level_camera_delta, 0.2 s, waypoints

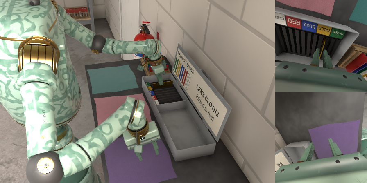R 40 738 644, 26 97 5, -94 26 -22, 50. L 121 799 1179, 25 97 6, -24 0 97, 12. Base. Camera 861, 0 59 81, 100 0 0

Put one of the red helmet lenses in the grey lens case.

R500500500 L500483501500500500500 B500500500
